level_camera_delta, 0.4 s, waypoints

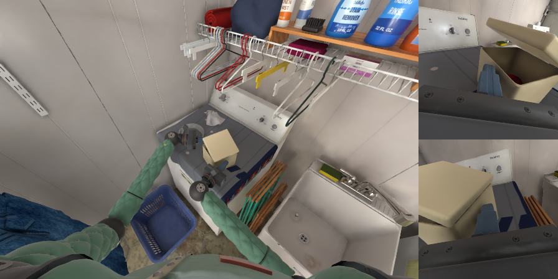R 88 682 454, 64 9 76, 77 0 -64, 0. L -3 668 603, 100 8 3, 2 7 -100, 0. Head 1 47. Camera 780, 0 74 67, 100 0 0

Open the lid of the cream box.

R502501496500499500500 L507472499512522522501
